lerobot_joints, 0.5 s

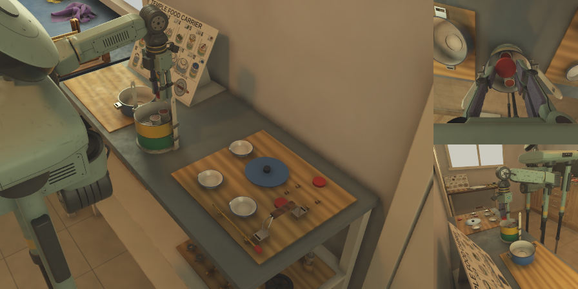R joints -88 105 79 93 74 100 -19, 625 331 957, 0 0 -100, 19 -98 0, 39. Torso joints 614. Base. Camera 36 -776 1742, 46 63 -63, 80 -59 0
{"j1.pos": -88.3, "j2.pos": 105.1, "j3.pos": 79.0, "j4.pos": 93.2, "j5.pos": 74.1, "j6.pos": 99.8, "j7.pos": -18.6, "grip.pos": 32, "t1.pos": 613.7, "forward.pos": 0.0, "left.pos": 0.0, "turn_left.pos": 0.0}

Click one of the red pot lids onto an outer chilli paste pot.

{"j1.pos": -89.2, "j2.pos": 101.1, "j3.pos": 83.5, "j4.pos": 96.9, "j5.pos": 78.4, "j6.pos": 95.2, "j7.pos": -20.0, "grip.pos": 21, "t1.pos": 613.8, "forward.pos": 0.0, "left.pos": 0.0, "turn_left.pos": 0.0}
